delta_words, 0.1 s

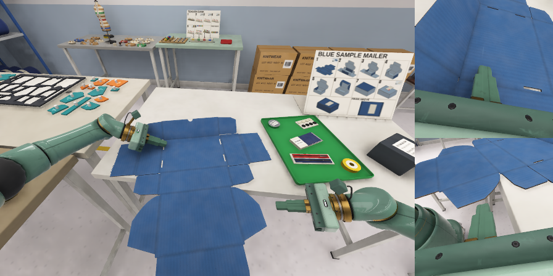R 212 461 195, -90 39 18, 15 -12 98, 0. L -181 469 454, 85 52 10, 12 0 -99, 0. Base. Head 7 44. Camera 1286, 0 69 72, 100 0 0

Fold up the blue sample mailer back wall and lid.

R left 17 down 44 near 29 tipnear 5 cw 7 tipleft 6 L down 7 near 1 tipleft 1 B500500500
